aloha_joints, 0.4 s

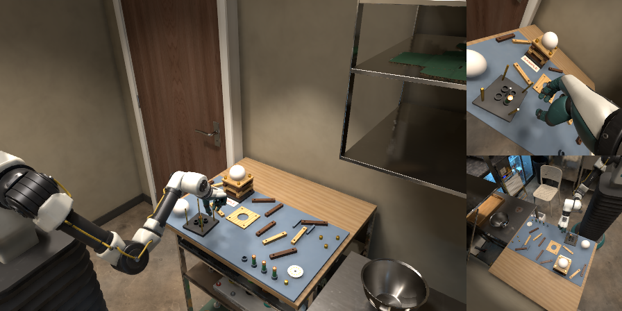R joints 21 25 98 24 -80 5, 536 -364 131, 1 2 -100, 100 -3 1, 22, tips 15 28 124, 24 65 126, 6 65 125, -10 41 66, -22 39 60. Torso joints 443. Base. Camera -338 -1043 983, 73 48 -48, 52 -85 -5
[0.363, 0.436, 1.711, 0.419, -1.401, 0.095, 0.23, 0.015, 0.028, 0.124, 0.024, 0.065, 0.126, 0.006, 0.065, 0.125, -0.010, 0.041, 0.066, -0.022, 0.039, 0.060, 0.443, 0.000, 0.000, 0.000]

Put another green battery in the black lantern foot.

[0.297, 0.573, 1.671, 0.280, -1.374, 0.510, 0.23, 0.015, 0.028, 0.124, 0.024, 0.065, 0.126, 0.006, 0.066, 0.125, -0.010, 0.041, 0.066, -0.021, 0.039, 0.060, 0.443, 0.000, 0.000, 0.000]
